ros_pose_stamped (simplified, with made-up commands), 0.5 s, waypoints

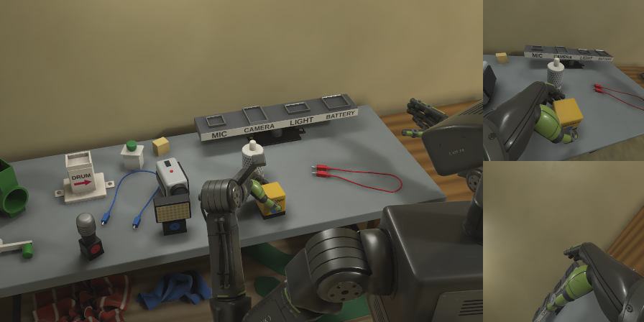R 538 -75 161, 41 90 17, 90 -43 11, 96, tips 15 -12 123, 21 106 124, 4 106 125, -13 107 122, -28 104 102. L 415 281 49, 17 -69 -70, -97 -25 1, 72, tips 15 -3 124, 21 -90 125, 4 -91 125, -12 -91 122, -28 -94 107. Base. Camera -579 430 926, 79 -7 -61, -9 -100 0
right_pose: {position: {x: 0.5382, y: -0.0752, z: 0.1610}, orientation: {x: -0.522, y: -0.376, z: -0.666, w: 0.378}}
right_gripper: {position: 0.0960}
right_thumb: {thumb_x: 0.0149, thumb_y: -0.0120, thumb_z: 0.1231}
right_index: {index_x: 0.0211, index_y: 0.1056, index_z: 0.1243}
right_middle: {middle_x: 0.0039, middle_y: 0.1063, middle_z: 0.1253}
right_ring: {ring_x: -0.0126, ring_y: 0.1067, ring_z: 0.1216}
right_little: {little_x: -0.0281, little_y: 0.1043, little_z: 0.1022}
left_pose: {position: {x: 0.4155, y: 0.2805, z: 0.0490}, orientation: {x: 0.730, y: -0.564, z: 0.303, w: 0.239}}
left_gripper: {position: 0.0720}
left_thumb: {thumb_x: 0.0154, thumb_y: -0.0035, thumb_z: 0.1243}
left_index: {index_x: 0.0208, index_y: -0.0904, index_z: 0.1254}
left_middle: {middle_x: 0.0041, middle_y: -0.0905, middle_z: 0.1253}
left_ring: {ring_x: -0.0124, ring_y: -0.0913, ring_z: 0.1215}
left_little: {little_x: -0.0279, little_y: -0.0938, little_z: 0.1074}
base: {forward: 0.0000, left: 0.0000, turn_left: 0.000}

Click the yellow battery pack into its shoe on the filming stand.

right_pose: {position: {x: 0.5382, y: -0.0752, z: 0.1611}, orientation: {x: -0.522, y: -0.376, z: -0.666, w: 0.378}}
left_pose: {position: {x: 0.4152, y: 0.2803, z: 0.0478}, orientation: {x: 0.731, y: -0.564, z: 0.303, w: 0.238}}
left_gripper: {position: 0.0545}
left_thumb: {thumb_x: 0.0154, thumb_y: -0.0114, thumb_z: 0.1243}
left_index: {index_x: 0.0208, index_y: -0.0806, index_z: 0.1254}
left_middle: {middle_x: 0.0042, middle_y: -0.0808, middle_z: 0.1253}
left_ring: {ring_x: -0.0123, ring_y: -0.0815, ring_z: 0.1215}
left_little: {little_x: -0.0279, little_y: -0.0813, little_z: 0.1092}
